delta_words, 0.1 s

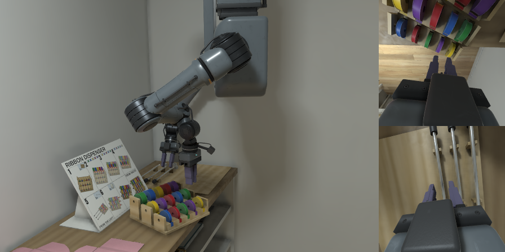R -138 608 1956, -17 88 -44, -94 0 35, 34. L -7 515 1444, 0 100 0, 51 0 86, 20. Base. Camera 677, -1 20 98, 100 3 0

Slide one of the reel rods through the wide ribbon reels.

R right 18 away 6 cw 1 L right 0 tipaway 0 B502498516
